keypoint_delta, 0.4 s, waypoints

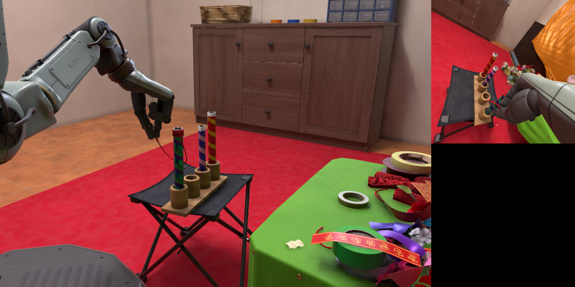R -155 246 851, 1 100 1, 88 -1 47, 0, tips 20 50 149, 23 63 151, 8 54 76, -13 51 67. Camera 765, 0 31 95, 100 0 0

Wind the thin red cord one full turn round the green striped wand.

R558524462493498486494500486t501512496i502488496m500500500r500500500
